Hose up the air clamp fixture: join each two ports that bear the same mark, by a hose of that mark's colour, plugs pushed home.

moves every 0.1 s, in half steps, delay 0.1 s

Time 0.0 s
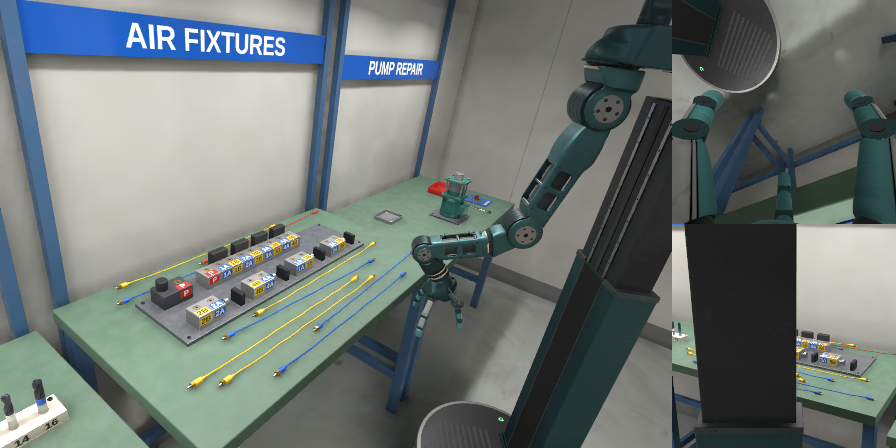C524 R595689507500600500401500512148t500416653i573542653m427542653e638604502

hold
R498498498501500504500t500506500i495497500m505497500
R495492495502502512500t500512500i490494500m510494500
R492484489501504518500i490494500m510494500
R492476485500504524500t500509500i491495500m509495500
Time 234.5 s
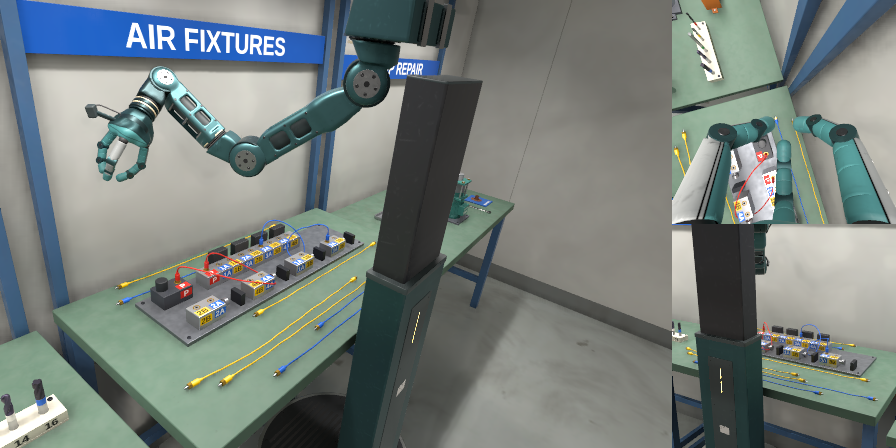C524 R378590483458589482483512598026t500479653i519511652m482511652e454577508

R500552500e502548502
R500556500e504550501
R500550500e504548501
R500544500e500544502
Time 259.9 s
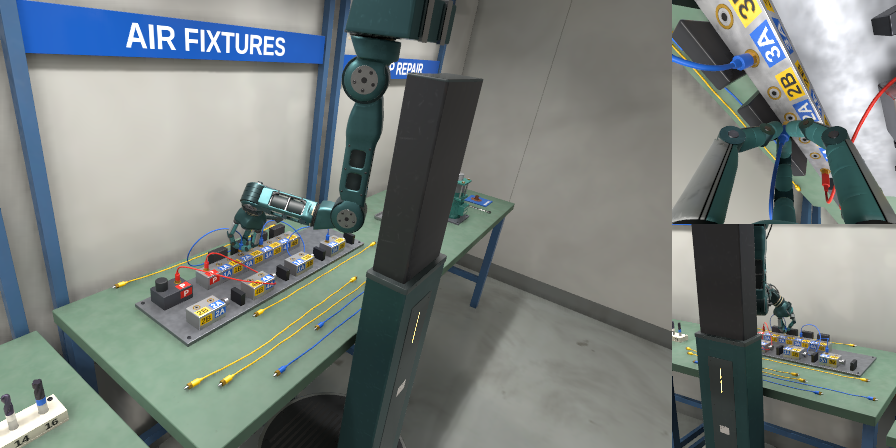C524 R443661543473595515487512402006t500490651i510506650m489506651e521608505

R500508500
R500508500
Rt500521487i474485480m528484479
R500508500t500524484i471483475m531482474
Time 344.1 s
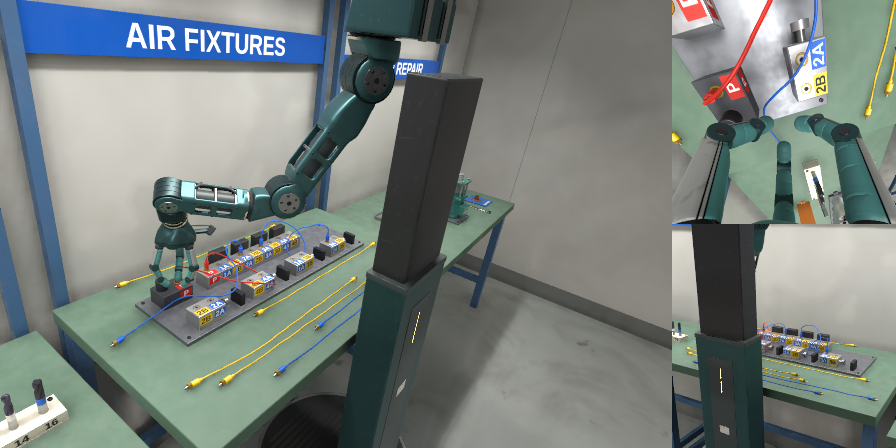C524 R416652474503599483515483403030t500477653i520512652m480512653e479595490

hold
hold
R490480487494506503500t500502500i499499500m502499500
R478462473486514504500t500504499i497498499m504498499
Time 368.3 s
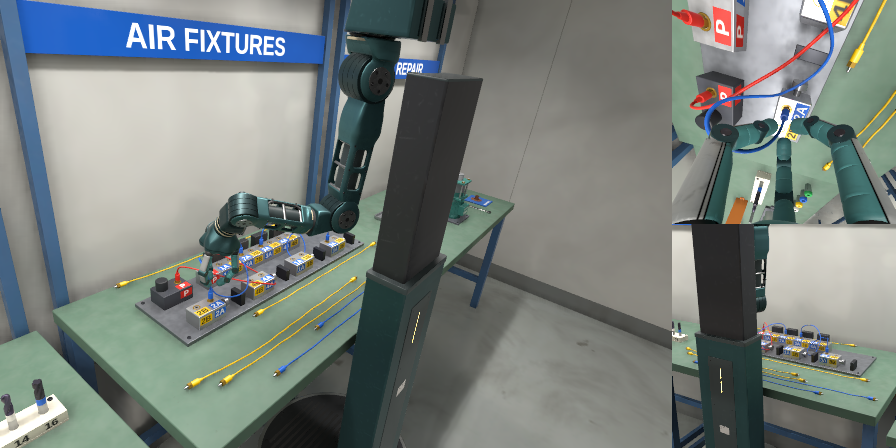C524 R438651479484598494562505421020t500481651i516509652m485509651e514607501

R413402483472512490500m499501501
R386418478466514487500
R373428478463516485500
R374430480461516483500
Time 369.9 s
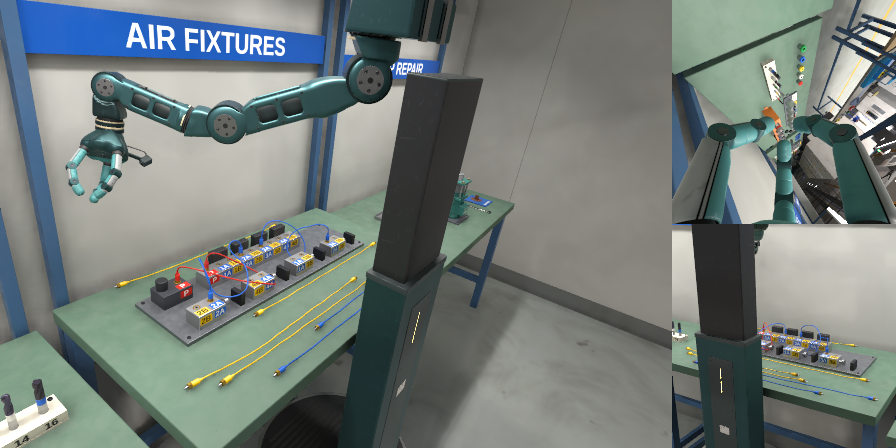C524 R375595465501569428514429431026t500478652i518511653m482511653e442555499

hold
hold
R500504500
R500512500e500512500
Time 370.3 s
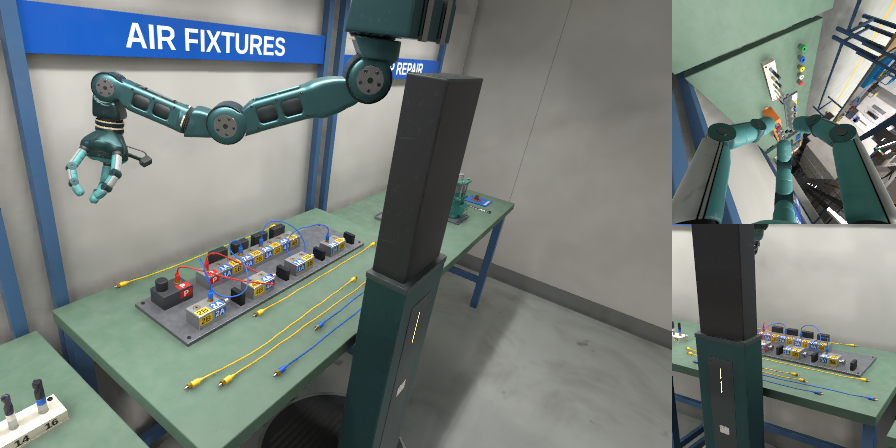C524 R375595465501570428514429431026t500478652i518511653m482511653e442556499

R500524500e500528500
R500538500e500542500
R500546500e502548500
R500556500e502552500
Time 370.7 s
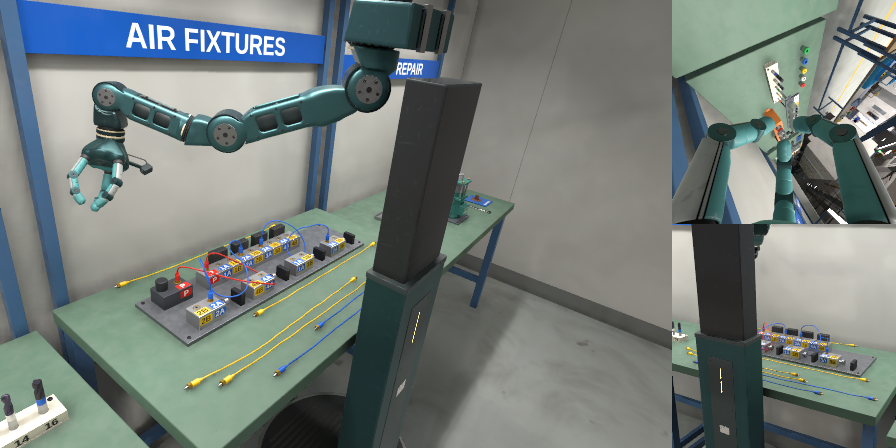C524 R375602465501570428514429431026t500478652i518511653m482511653e442560499

R500558500e502552500
R500554500e502550500
R500550500e502548500
R500548502e502548500
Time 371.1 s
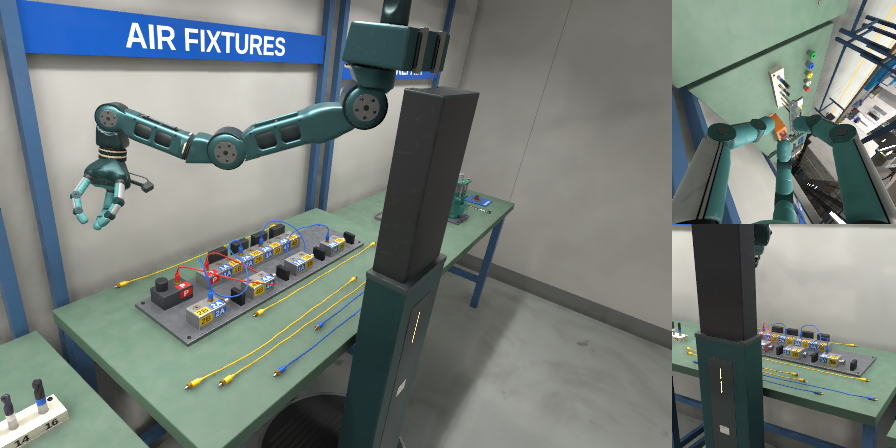C524 R375613465501570428514429431026t500478652i518511653m482511653e442571499

R500544502e500546500
R500544500e500546500
R500544500e500546500
R500544500e500546500
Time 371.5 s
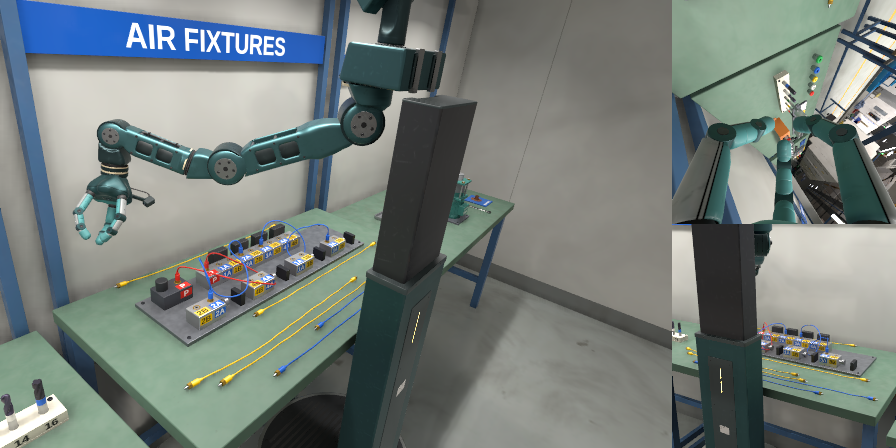C524 R376623465501570428514429431026t500478652i518511653m482511653e442581499

R500546500e500546500
R500544500e500546500
R500538500e500544500
R500528500e498538500
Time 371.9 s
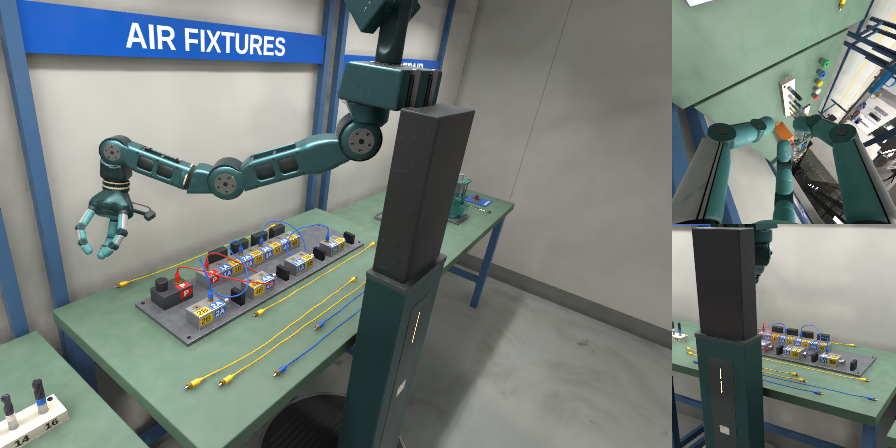C524 R376632465501570428514429431026t500478652i518511653m482511653e442590499

R500516500
hold
R500500500
hold
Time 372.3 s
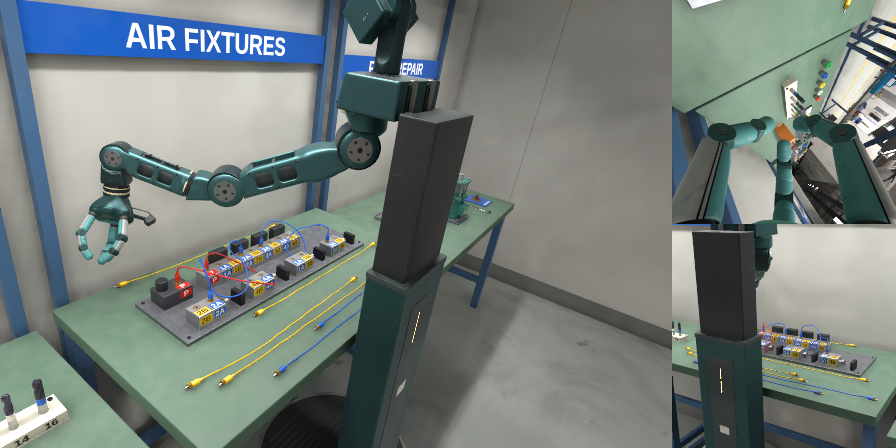C524 R375635465501570428514429431026t500478652i518511653m482511653e442595499

hold
R497494505498510498500m499500500
R494488511493520495500
R489494520486538488500
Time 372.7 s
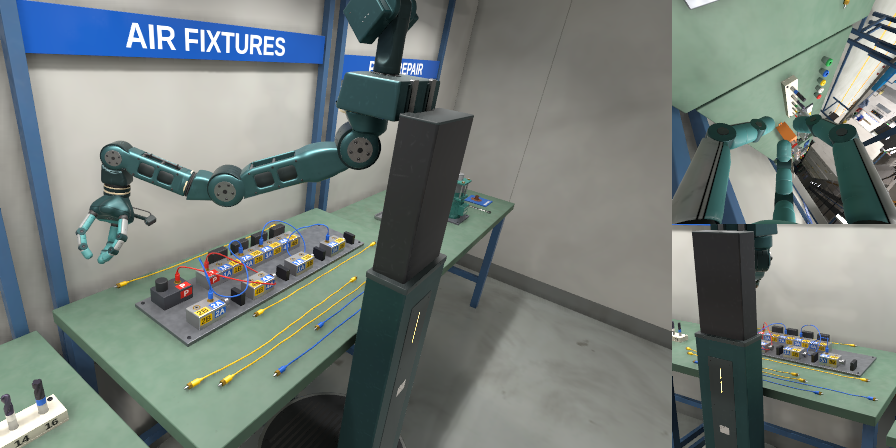C524 R375634465498569427510428431026t500478652i518511653m482511653e442595499

R482506527479552483500
R479516533475562479500
R477520538474568477500
R477520538474572475500
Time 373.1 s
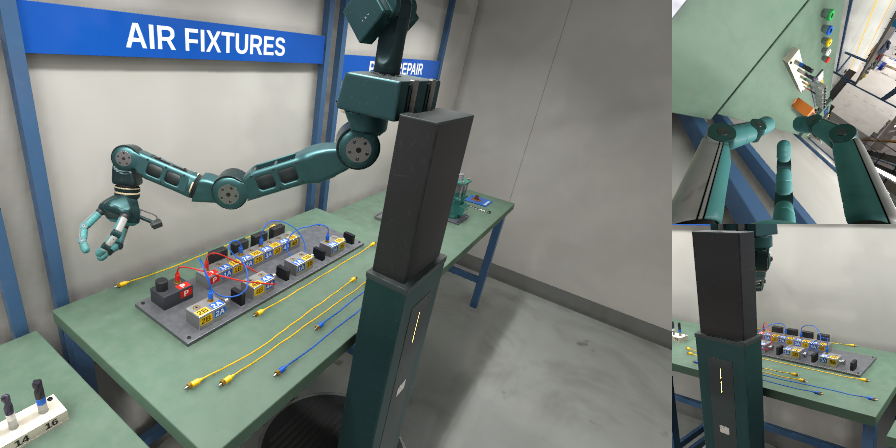C524 R370635471477559423477420445027t500478652i518511653m481511653e444599505

R478520540474572474500
R480520541474570474500
R482520541476570473500
R486518542478572471500
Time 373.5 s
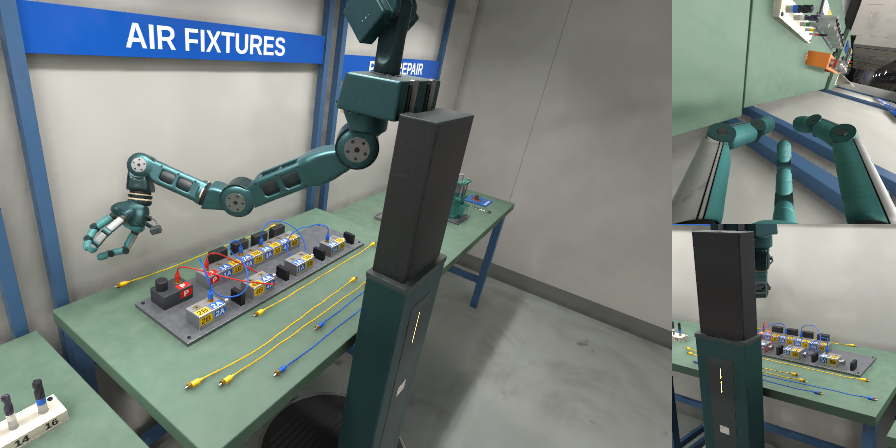C524 R365639479450553431442421482027t500478652i518511653m481511653e448607510

R492518544477570469500
R499520549477570467500
R504522552479568465500
R508530557478568463500
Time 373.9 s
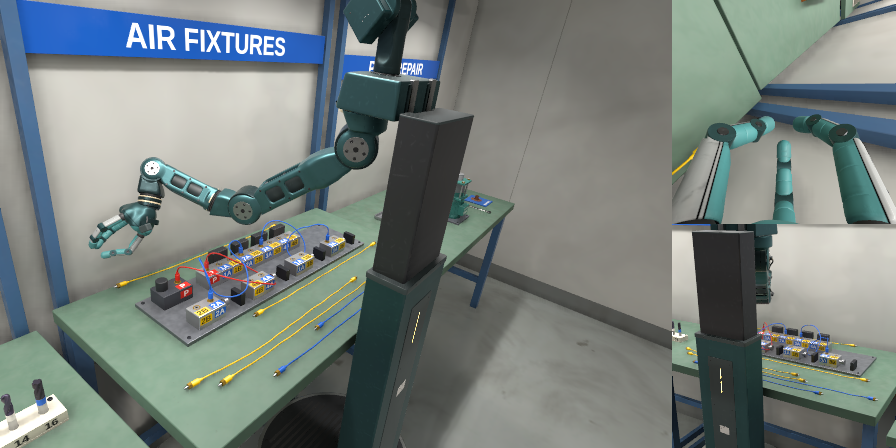C524 R363643489433557453427437528027t500478652i518511653m481511653e453613513

R515542560481566464500
R522568555483556470500
R527590547486542476500
R523592531492526485500
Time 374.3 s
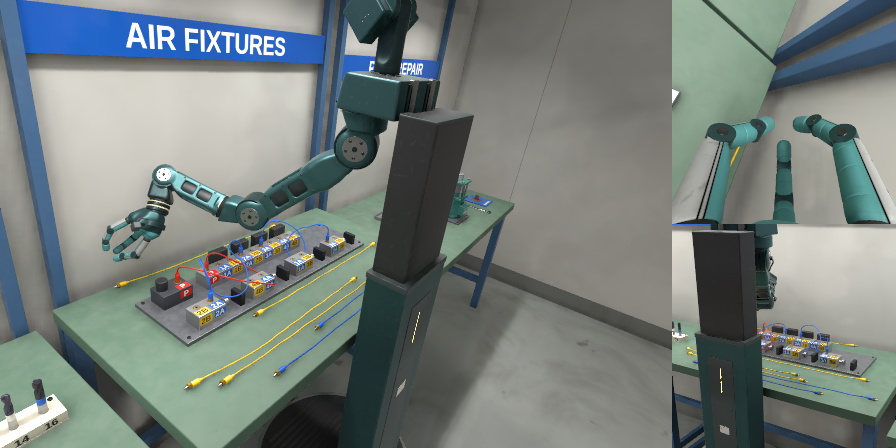C524 R366655502432569475435460565027t500478652i518511653m481511653e457618516

R512578514495514493500
R503556504
R498538500
R496518499
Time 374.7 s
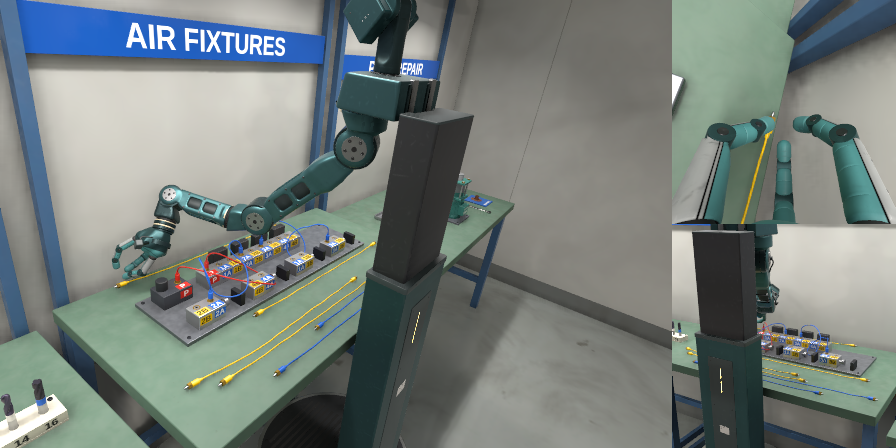C524 R369670505434572479440466572027t500478652i518511653m481511653e461622517

R496508499
hold
R500500500
hold
hold
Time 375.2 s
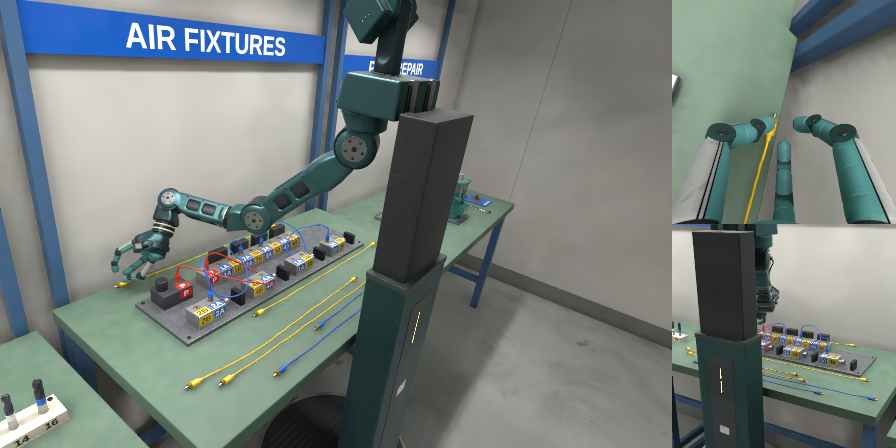C524 R368671504434572479439465572027t500478652i518511653m481511653e460621517

R494516503
R486532504502500500500
R488534504
R496524501
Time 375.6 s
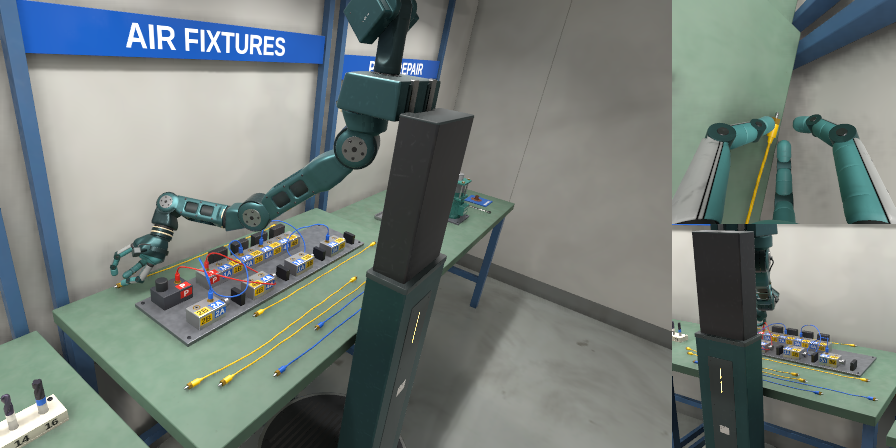C524 R366675505434572479439465572027t500478652i518511653m481511653e459619517

R506512497
R509502493
R514500488
R518500483
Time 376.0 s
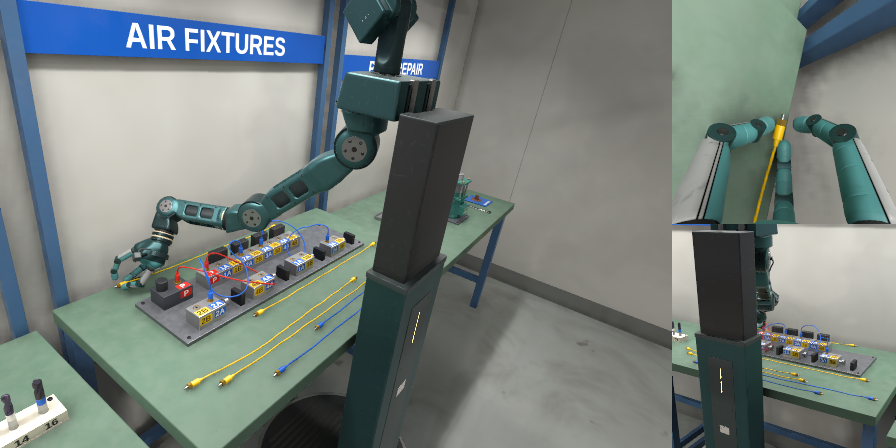C524 R367678504434572479439465571026t500479652i518511653m481511653e459620517

R520500483
R520502483
R520500483
R522500483
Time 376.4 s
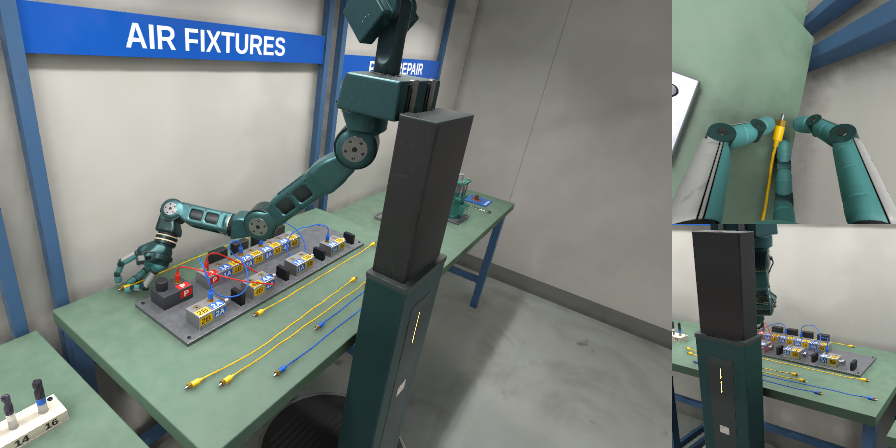C524 R371678501434572479440465571026t500479652i518511653m481511653e463625515

R520500483
R518498483
R509488491
R502478500
